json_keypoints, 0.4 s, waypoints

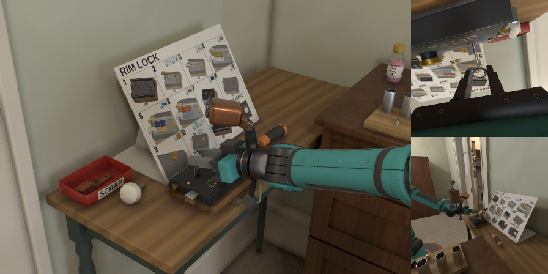R 707 114 107, 84 48 -26, -50 87 0, 29. Base. Camera -200 497 725, 79 -35 -50, -40 -92 1
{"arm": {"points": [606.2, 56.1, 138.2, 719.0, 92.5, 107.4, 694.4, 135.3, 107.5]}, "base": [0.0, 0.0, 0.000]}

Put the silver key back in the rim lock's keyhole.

{"arm": {"points": [606.1, 56.5, 130.4, 711.6, 105.5, 99.5, 701.5, 123.1, 99.6]}, "base": [0.0, 0.1, 0.000]}
